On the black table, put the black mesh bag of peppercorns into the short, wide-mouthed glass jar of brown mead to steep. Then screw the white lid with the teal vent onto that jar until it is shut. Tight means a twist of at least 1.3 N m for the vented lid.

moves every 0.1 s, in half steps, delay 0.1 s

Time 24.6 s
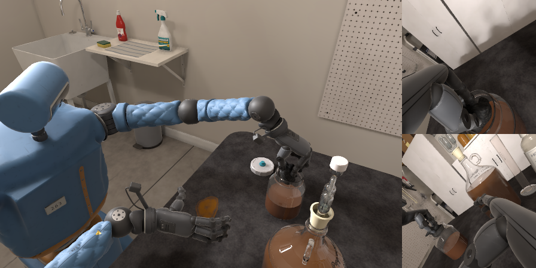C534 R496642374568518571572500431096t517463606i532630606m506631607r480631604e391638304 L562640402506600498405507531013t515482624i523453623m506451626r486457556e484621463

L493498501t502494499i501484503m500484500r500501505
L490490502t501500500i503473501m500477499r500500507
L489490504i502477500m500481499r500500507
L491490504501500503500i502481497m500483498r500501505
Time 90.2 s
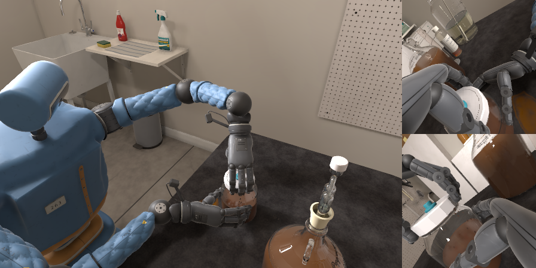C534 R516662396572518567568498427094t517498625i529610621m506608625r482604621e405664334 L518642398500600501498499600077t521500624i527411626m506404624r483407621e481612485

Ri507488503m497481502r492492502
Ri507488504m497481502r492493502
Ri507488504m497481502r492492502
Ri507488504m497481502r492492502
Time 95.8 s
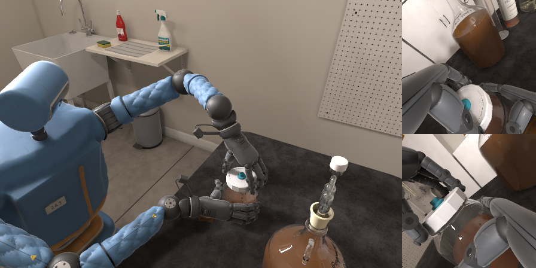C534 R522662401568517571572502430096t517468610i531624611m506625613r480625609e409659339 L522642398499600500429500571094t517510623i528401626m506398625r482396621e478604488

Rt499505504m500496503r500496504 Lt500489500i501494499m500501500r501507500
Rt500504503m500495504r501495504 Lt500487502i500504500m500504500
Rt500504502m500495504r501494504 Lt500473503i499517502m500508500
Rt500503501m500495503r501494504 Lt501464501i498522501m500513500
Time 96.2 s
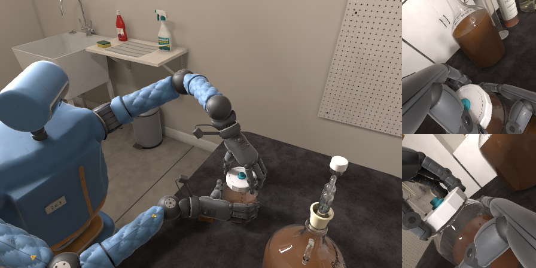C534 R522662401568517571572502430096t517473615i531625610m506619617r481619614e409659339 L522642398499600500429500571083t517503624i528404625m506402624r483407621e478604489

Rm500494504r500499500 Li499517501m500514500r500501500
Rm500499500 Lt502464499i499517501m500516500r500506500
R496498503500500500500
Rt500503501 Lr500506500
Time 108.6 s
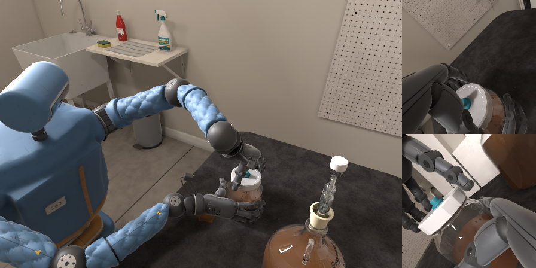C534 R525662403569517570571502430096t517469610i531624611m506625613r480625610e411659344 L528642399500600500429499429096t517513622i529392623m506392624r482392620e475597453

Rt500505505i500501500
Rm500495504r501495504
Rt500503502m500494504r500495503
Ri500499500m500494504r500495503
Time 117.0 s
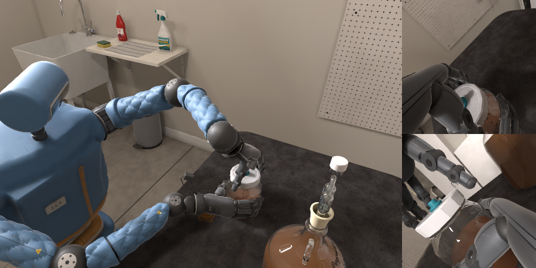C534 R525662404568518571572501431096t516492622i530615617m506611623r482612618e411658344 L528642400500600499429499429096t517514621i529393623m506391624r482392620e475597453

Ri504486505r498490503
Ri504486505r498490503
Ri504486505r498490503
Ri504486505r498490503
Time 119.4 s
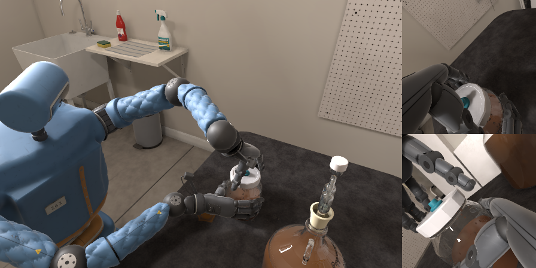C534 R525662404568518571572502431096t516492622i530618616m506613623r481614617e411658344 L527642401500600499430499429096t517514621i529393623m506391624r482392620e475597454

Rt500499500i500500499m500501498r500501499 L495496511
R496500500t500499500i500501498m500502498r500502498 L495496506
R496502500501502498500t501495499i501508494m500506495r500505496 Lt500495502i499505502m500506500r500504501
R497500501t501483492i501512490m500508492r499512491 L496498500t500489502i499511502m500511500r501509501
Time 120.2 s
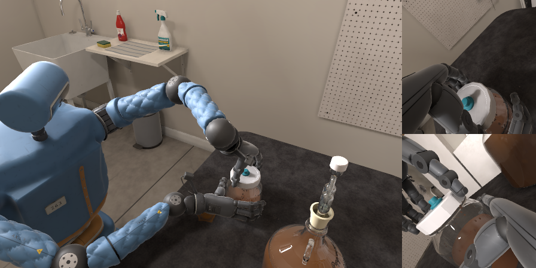C534 R525662405569517571572501430096t517475616i532630606m506625612r480627608e411659345 L527642403499600499430499429085t517505623i528404624m506403624r483405621e475597457

Rr500496503 Lt501467501i499514502m500506500
Ri500498502r500496504 Lt502461499i499521502m500511500
Rt500502501m500498501r500499501
Rt500505503i499495505m500495504r501495504 Lt503463498i498522501m500513500r500502500
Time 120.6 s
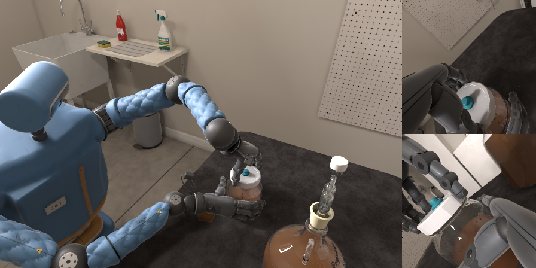C534 R525662405569517571572501430096t517471614i532629607m506622615r480623611e411659345 L526642402500600499429499429082t516501624i528403625m506402624r483406621e475597457

Rt500504502i499495505m500495504r501494504
Ri499494505m500495504
Ri499493505m500494503r501495503
Ri500498501m500494503r500495503
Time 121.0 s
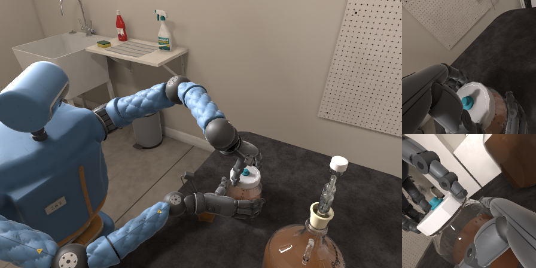C534 R526662405569517571572501430096t517475616i531623613m506617619r481617615e411659345 L526642402500600500429499429082t515501624i528403625m506402624r483408621e475597457

Rt500498499m500494503 Lt505463498
Ri500498501m500499500r500497502
Rt500506503i500493504m500497500
Rt500518507i499487506m500494500
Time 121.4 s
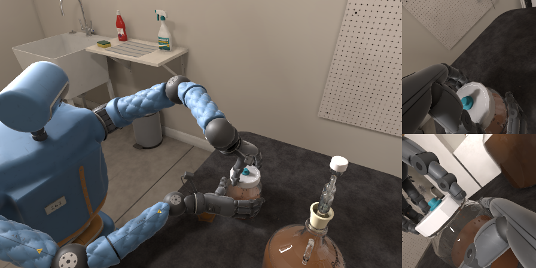C534 R526662404569517571571501430096t517474616i531622614m506613622r481613617e411659345 L526642403500600500430499429082t515501624i528403625m506402624r483408621e475597457

Rt500530510i499482507m500490502 Lt506464498
Rt500526508i499485505
Rt500524505i499484505m500489502r500498502
R497500501i499484505
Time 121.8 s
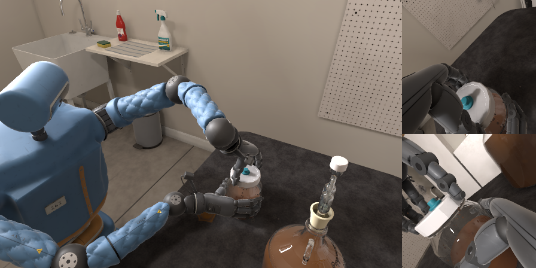C534 R525662405569517571572501430096t516484620i530614617m506612621r481613618e411659345 L527642403499600500430499429082t515501624i528403625m506401624r483408621e475597457

R497502501i499485505r500494502
R497504501t500521504i499485505m500488502r500492502 Lt507464498i498523501m499514500
hold
hold
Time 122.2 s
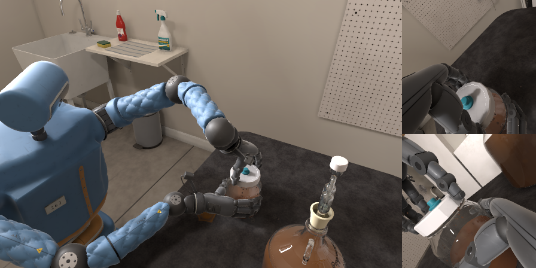C534 R525662405568517571572501430096t518489621i530612618m506610622r482610619e411659345 L526642403500600500430500429082t515501624i528403625m506401624r483408621e475597457

Ri500486505r500496501
hold
Lt508464498m499514500
Rt497521505i500486505r500497501
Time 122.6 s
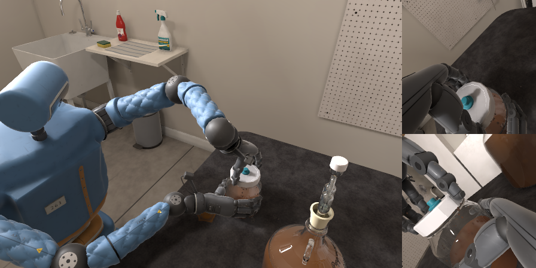C534 R526662405568517571572501430096t518488621i530612618m506609622r482609619e411659345 L526642403500600500430500429082t516501624i528403625m506401624r483408621e475597457

Ri500486505
Ri500486505r500497501
Rt497524505i500486505m500490502r500497501
Ri500486505r500497501
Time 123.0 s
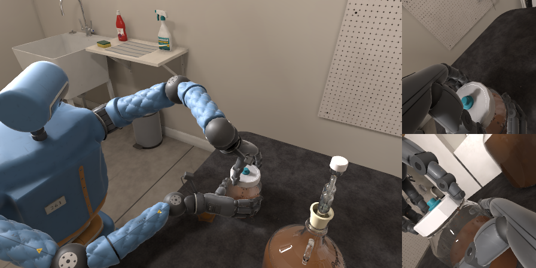C534 R526662405568517571572501430096t517484621i530613618m506610622r482610619e411659345 L526642403499600500430500429082t516501624i528403625m506401624r483408621e475597457

Ri500486505r500497501
Rt497522505i500485505
Ri500485505r500496501
Ri500485505r500496501
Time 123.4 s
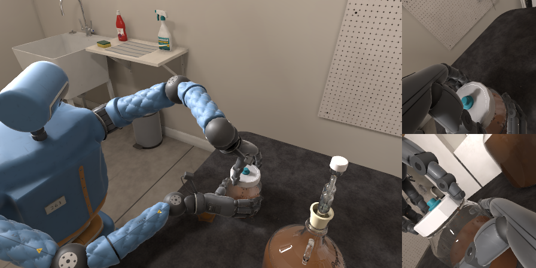C534 R526662405568517571572501431096t517486621i530613618m506610622r482610619e411659345 L526642403499600500429500429082t516501624i528403625m506401624r483408621e475597457

Ri500485505
Ri500485505r500497501
Ri500485505r500497501
Ri500485505r500497501
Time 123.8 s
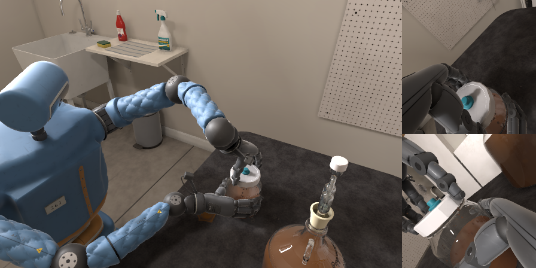C534 R526662405568517571572501431096t517485621i530613618m506610622r482610619e411659345 L526642403499600500429500429082t516501624i528403625m506401624r483408621e475597457

Ri500485505r500497501
Ri500485505r500497501
Ri500485505
Ri500485505 Lt508465498i497524501m499514500
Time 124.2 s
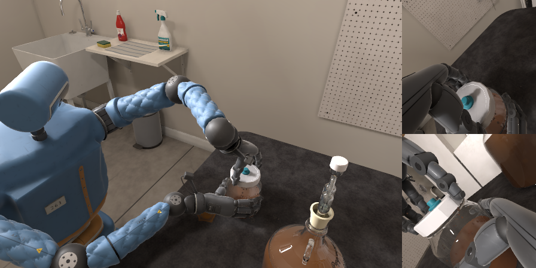C534 R526662405568517571572501431096t517485621i530613618m506610622r482610619e411659345 L526642403499600500429500429082t516501624i528403625m506401624r483408621e475597457

Ri501485505
Ri501485505
Rt497523505i501485505r500496501
Ri501485505r500496501
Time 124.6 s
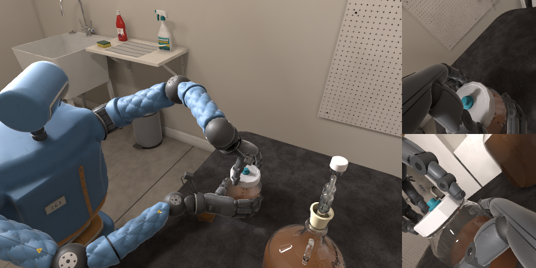C534 R526662405568517571572502431096t517485621i530613618m506610622r482610619e411659345 L526642403500600500429500429082t517501624i528403625m506401624r483408621e475597457

Ri501485505r500497501
Ri501485505r499497501
Ri501485505r499497501
Ri501485505r499496501
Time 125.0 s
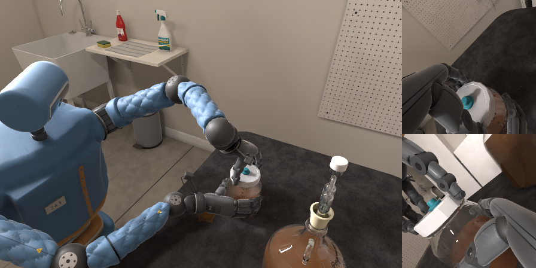C534 R526662405568517571572502431096t517486621i530613618m506610622r482610619e411659345 L526642403500600500429500429082t517501624i528403625m506401624r483408621e475597457

Ri501485505r499496501
Ri501485505r499496501
Ri501485505r499497501 L498500495498502499500
Ri501485505r499497501 L497504492498512499500
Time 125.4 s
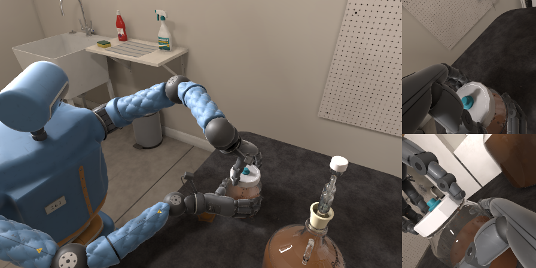C534 R526662405568517571572502431096t517486621i530613618m506610622r482610619e411659345 L526642403500600500429500429082t517501624i528403625m506401624r483408621e475597457

Ri501485505r499497501 L496508491500522500500
Ri501485505r499496501 L496510491500528500500
Ri501485505r499496501 L496512489499530502500t502465498m499513500
Rt498520504i501485505r499496501 L495512488499530502500
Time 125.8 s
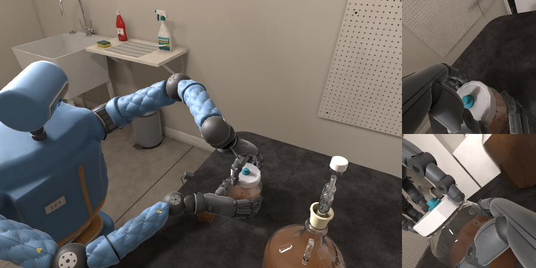C534 R525662404569517570571502430096t516488622i530612618m506610622r482610619e411659345 L526642403501600500421501438082t522500624i528402625m506402624r483408621e476596461

Ri501485505m500489502r499497501 L493512487499532502500t498466498m499513500
Ri501486505r499497501 L491510487498534504500t496464498i498522502m500512501
Ri501486504r499497501 L489510486498532504500
Rt498521503i501482506m500483503r499497501 L487510485498522504500
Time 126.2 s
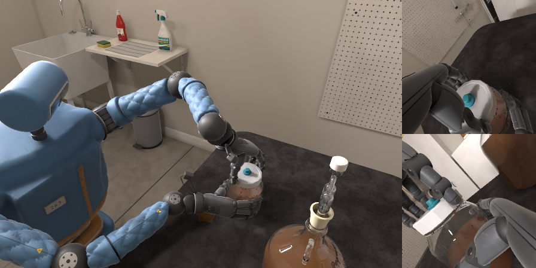C534 R526662404571517569569501428096t517489622i530611619m506610622r482609620e411660346 L526642403501600500412501453082t525499624i528400624m506401623r483408621e477597466

Rt498525502i500480507m500481504r499497501 L487512487498514504500
Ri500480507r499498501 L488512487
Rt498527502i501481506m500484503r499493502
Ri501483505r500493502
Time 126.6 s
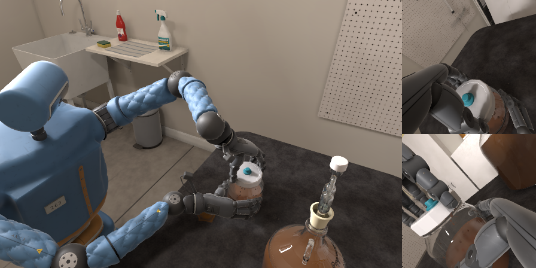C534 R525662403571517568569501427096t516489622i529609621m506607624r482606620e411660345 L526641403502600501409502458082t522496625i529398624m506398623r483408621e477597467

Ri501483504
Ri501482505
Ri501482505r500496501
Rt497526502i501483505
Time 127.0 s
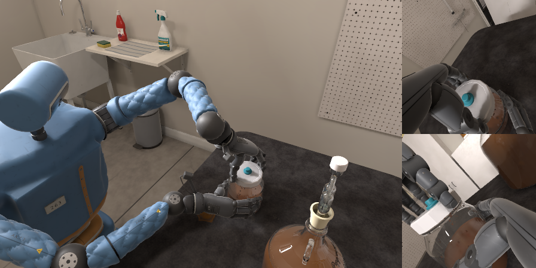C534 R525662404571517569570502428096t518490622i529609621m506607624r482604621e411660345 L526641403502600501409502458082t521496625i529397624m506398623r483408621e477597467

Ri501482505 Lt498467497i498526503r500505500
Rt496526502i501482505
Ri501482505
Rt495526502i501482505r500496501
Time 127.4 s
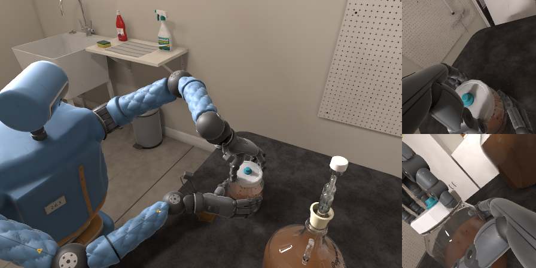C534 R525662404571516569570502428096t518490622i529610621m506607624r482604621e411660346 L526641403503600501409503458082t520496625i529397624m506398623r483409621e477597467

Ri502483504 Li498526503r500502500
Ri502483504r500495501
Ri502483504
Ri502483504
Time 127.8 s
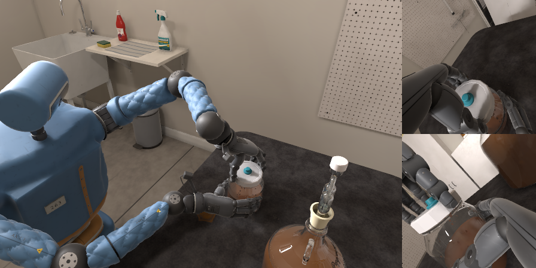C534 R525662404570516569570502428096t518490622i529609621m506607624r482603622e411660346 L526641403503600501409503458082t520496625i529397624m506397623r483408621e477597467

Rt494526501i502484504
Ri502484504
Ri502484504
Ri502483504
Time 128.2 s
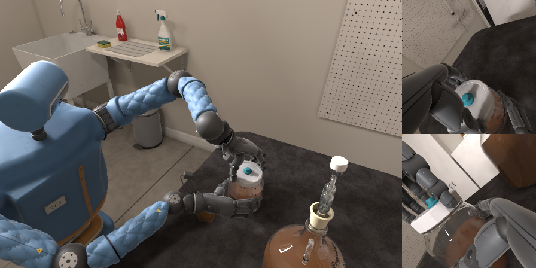C534 R525662404570516569570502428096t518491622i529609621m506607624r482604622e411660346 L526641403503600501409503458082t520496625i529397624m506397623r483408621e477597467

Rt493525501i502483505r500494501
Ri502483505
Ri502483505
Ri503483504
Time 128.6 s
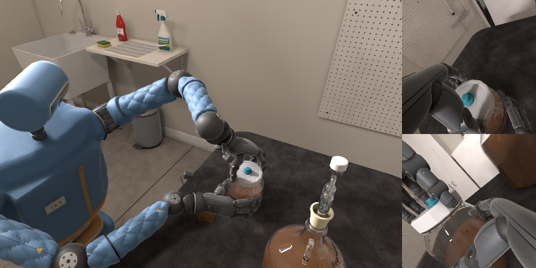C534 R525662404570516569570502428096t518491622i530610621m506607624r482604621e411660346 L526641403503600501409503459082t520496625i529397624m506397623r483408621e477597467

Ri503483504
Rt492524501i503483504r500493502
Ri503484505
Ri503484505
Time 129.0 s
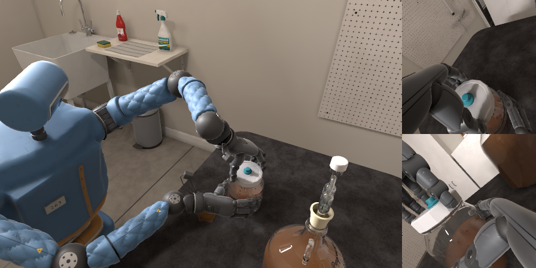C534 R525662404570516569570502428096t518491622i529610620m506607624r482604622e411660346 L526641403503600501409503459082t520496625i529397624m506397623r483408621e477597467

Ri503484505r500494501
Ri503484504
Ri503484504
Rt492524501i503484504r500493502
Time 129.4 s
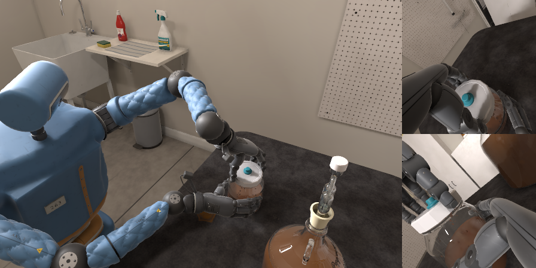C534 R525662404570516569570502428096t517491622i530610621m506607624r482604622e411660346 L526641403503600501409503459082t520496625i529397624m506397623r483408621e477597467

R500504504i503484505 L489516486496512507500
R504504506i503484505 L488516487496516507500
R504504509i504484505 L490516488498518508500
R505504512t492524501i504484504 L490516488497518510500
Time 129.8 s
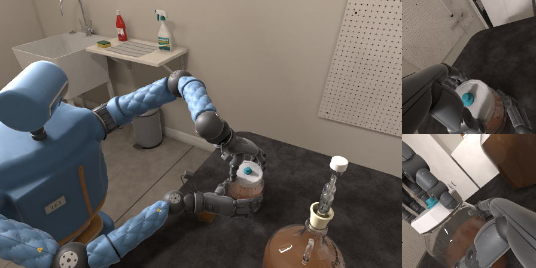C534 R526662404571517569569502428096t517491622i530610621m506607624r482604622e411660346 L526641403503600501408504461082t520495625i529397623m506397623r483409621e477597468

R505504512i504484504 L488516487496518509500
R504504513i504485504 L487516487496520507500
R504504513i504485504 L487516485498520508500
Ri504485505r500493502
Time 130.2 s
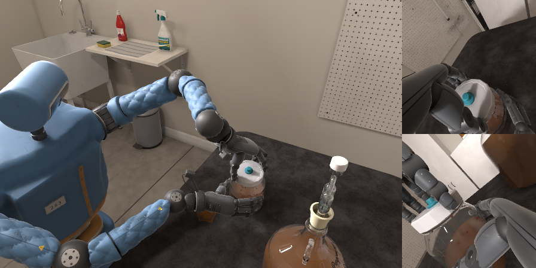C534 R527662405571517568569502427096t517491622i530610620m506607624r482604622e412659348 L527641404504600501406504466082t522495625i529396623m506397623r483409621e477597470

Ri504485505r500493501
Ri504484505r500494501
Ri504484505r500494501
Ri504484504m500485501r500494501
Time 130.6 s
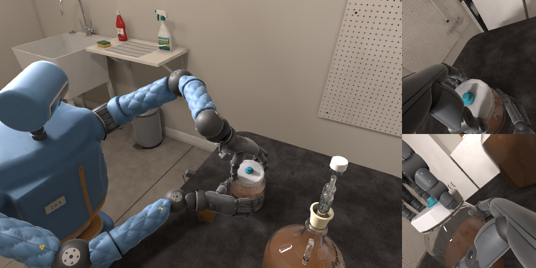C534 R527662405571516568569503427096t516492623i530610621m506607624r482603622e412659348 L527641404504600502406505467082t521494625i529396623m506397623r483408621e477597470

Ri504484504r500494501
Ri504484504r500494501
Ri504485505r500494501
Ri504485505r500493502 L485518486
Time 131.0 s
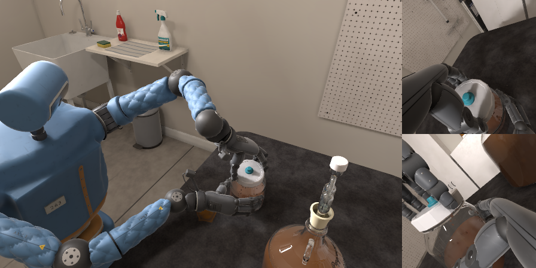C534 R527662406571516568569503428096t517492623i530610620m506607624r482603622e412659348 L527641404504600502406505467082t521494625i529396623m506397623r483408621e477597470

Ri504484505r500493502
Ri504484505r500493502
Ri504484505r499494501
Ri504485505r499494501
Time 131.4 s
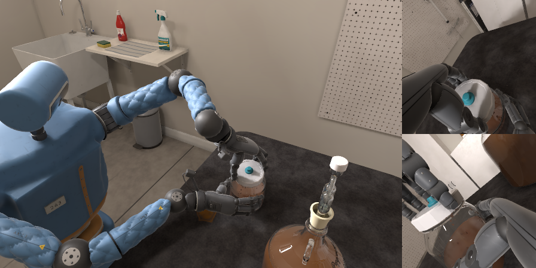C534 R527662406571516569569503428096t517492623i530611620m506607624r482603623e412659348 L527641404505600502406505467082t521494625i529396623m506397623r483408621e477597470

Ri505485504r499494501
Ri505485504r499494501
Ri505485504r499494501
Ri505485504r499494501
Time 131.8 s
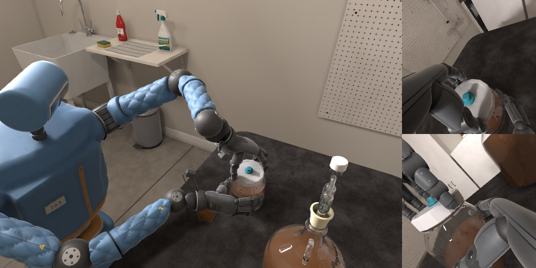C534 R527662406571516569569503428096t517492623i530610620m506607624r482603622e412659348 L527641404505600502406505468082t521494625i529396623m506397623r483408621e477597470

Ri505485505r499494501
Ri505485505r499494501
Ri505485505r499494501
Ri505485504r499493501
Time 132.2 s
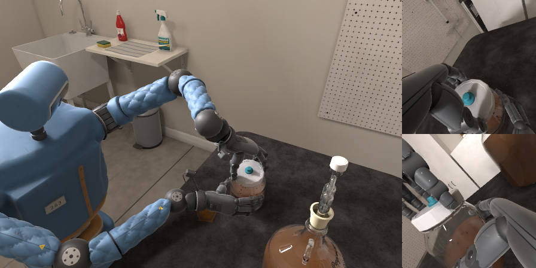C534 R527662406571516569569503428096t517492623i530611620m506607624r482603622e412659348 L527641404505600502405505468082t521494625i529396623m506397623r483408621e477597470

Ri505485504r499493502
Ri505485504r499493502
Rt494517502i502489504m500489502r499495501
Rt498506501i502496501m500496501r500498500 L488518487
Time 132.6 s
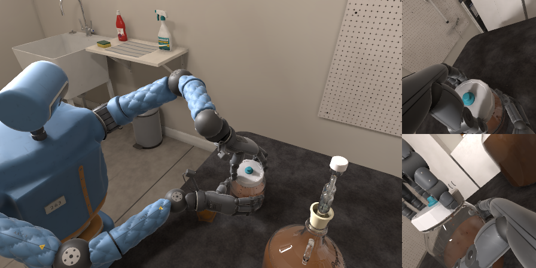C534 R527662406571516569569503428096t517492623i530610620m506607624r482603623e412659348 L527641404505600502405505468082t521495625i529396623m506397623r483408621e477597470

R498506504t500499500i500501500m500501500r500501500 L490518493496508512500
R496504503t500499500i500501499r500502499 L492518498496506512500
R496502498t500498500i500502499m500502500r500503499 L494518504495502511500
R494498495i500502498m500502499r500503499 L497518510495500511500
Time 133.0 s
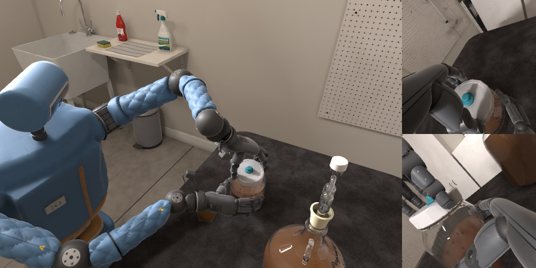C534 R527663406569517570571502429096t517490622i530612619m506609624r482604622e412659348 L528641404504600501405504468082t517495625i529397623m506397623r483408621e477597471

R489496490t500495498i501506496m500505497r499506497 L499518515497498510500i498526503r500505501
R480496481t500486494i501512492m500509494r499511494 L503516517499496506500
R470494470t500482491i502515489m500513491r499513491e487502455 L504516518499494506500e502506505
R456490454t500482488m500516488r498518487e477502435 L504514518500494504500
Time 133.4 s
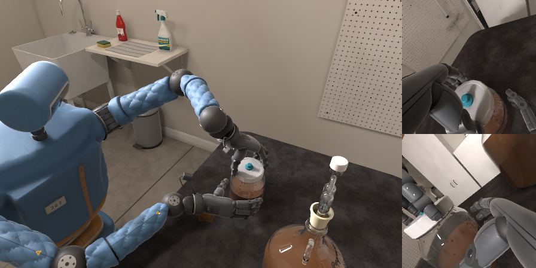C534 R524662403569517571571501430096t517481619i531621614m506615620r481612618e411660344 L529641408501600500406501465082t514497624i529399624m506398624r483408621e477598474

R444486443t500486489m500511491e464518428 L505512516501494503500t506466497i498523502m500515500r500503500
R439488438m500509493r499509493e454528430 L504510511
R437488437i500501499r499505496e452520429 L503508508500496500500t506473499i499516502m500510500r500502500
R437482437m500502498e452506429 L503506504t502490501i500504501m500503500r500501500
